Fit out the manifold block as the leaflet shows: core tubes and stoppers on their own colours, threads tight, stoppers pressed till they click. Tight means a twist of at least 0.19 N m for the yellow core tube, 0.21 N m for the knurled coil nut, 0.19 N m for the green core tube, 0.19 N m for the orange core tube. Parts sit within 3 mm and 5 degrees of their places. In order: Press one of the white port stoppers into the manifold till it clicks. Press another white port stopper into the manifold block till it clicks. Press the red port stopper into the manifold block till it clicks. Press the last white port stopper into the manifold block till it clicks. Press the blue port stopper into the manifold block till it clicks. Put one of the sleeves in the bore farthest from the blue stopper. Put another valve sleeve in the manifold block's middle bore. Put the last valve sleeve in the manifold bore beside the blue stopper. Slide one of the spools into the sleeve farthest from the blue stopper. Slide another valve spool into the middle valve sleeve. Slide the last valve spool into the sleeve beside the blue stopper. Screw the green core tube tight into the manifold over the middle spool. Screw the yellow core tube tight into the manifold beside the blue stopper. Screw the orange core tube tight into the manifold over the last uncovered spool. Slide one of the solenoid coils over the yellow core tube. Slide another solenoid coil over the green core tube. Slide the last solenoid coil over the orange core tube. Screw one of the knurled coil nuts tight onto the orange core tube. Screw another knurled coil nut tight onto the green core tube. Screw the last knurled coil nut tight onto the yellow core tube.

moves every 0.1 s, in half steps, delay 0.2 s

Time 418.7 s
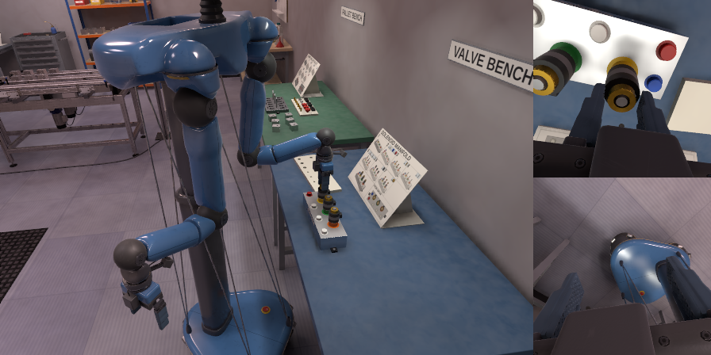C531 R417702402500600500413500549094e455666468 L557705566501600500482500598038e479665567

L500500502500432500500
L500500502500402500500
L500500500500394500500
L500500500500392500500
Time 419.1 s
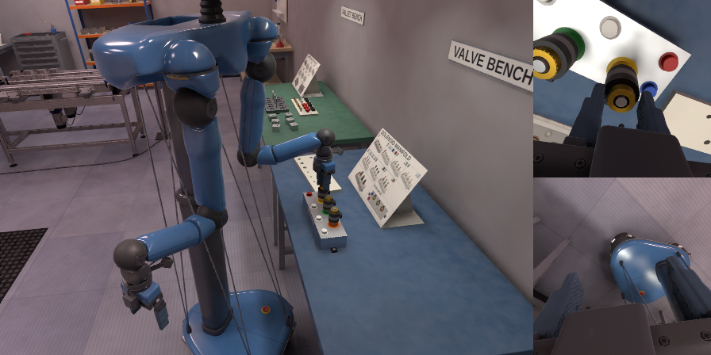C531 R417702402500600500413500549094e455666468 L557705566501600500450500586038e479665567

L498500500500392500500
L498500500500394500500
L500500500500394500500
L500500500500392500500
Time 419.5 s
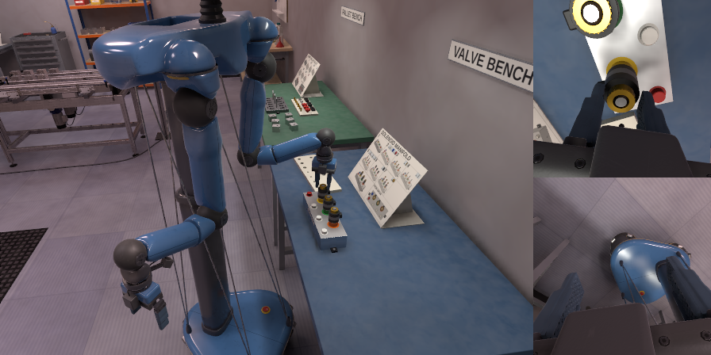C531 R417702402500600500413500549094e455666468 L557705566500600501402500522038e479665567

L500500500500392500500
L500498500500392500500
L500498500500392500500
L500500500498394500500
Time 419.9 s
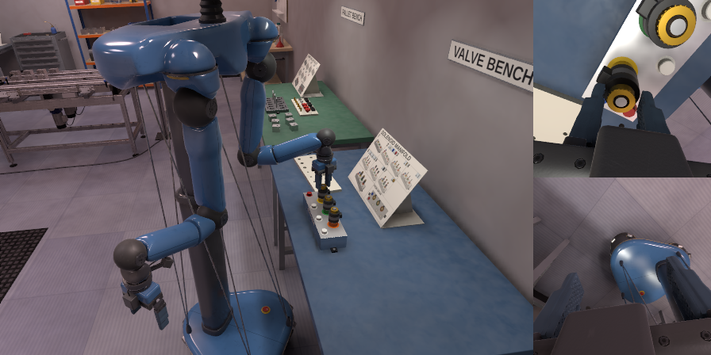C531 R417702402500600500413500549094e455666468 L557705566500600501418500443038e479665567

L500500500498394500500
L500500500500392500500
L500500500500392500500
L500500500500392500500
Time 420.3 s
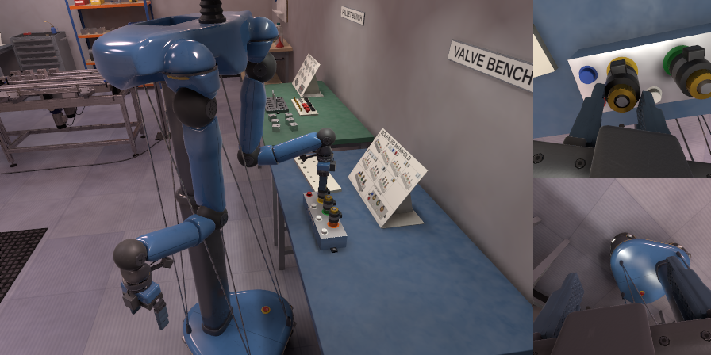C531 R417702402500600500413500549094e455666468 L557705566500600500485500401038e479665567

L500500500500392500500
L500498500500394500500
L500498500500394500500
L500500500500392500500
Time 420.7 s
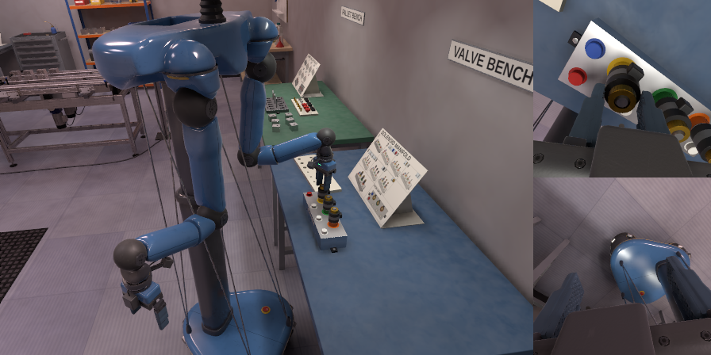C531 R417702402500600500413500549094e455666468 L557705566500600500563500422038e479665567

L500500500500392500500
L500500500500392500500
L500500500500394498500
L500500500500394498500
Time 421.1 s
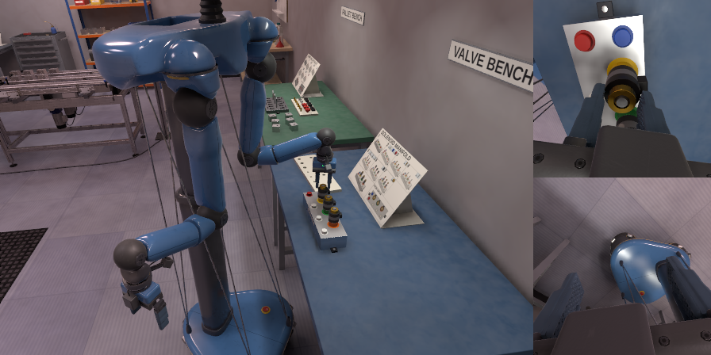C531 R417702402500600500413500549094e455666468 L557705566500600500600500493038e479665567

L500500500500392500500
L500500500500408500500
L500500500500438500500
L500500500500464500500
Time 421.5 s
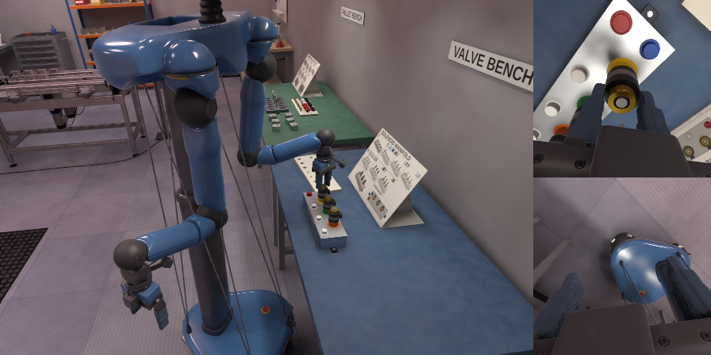C531 R417702402500600500413500549094e455666468 L557705566500600500574500567038e479665567

hold
hold
hold
L500500500500500500462
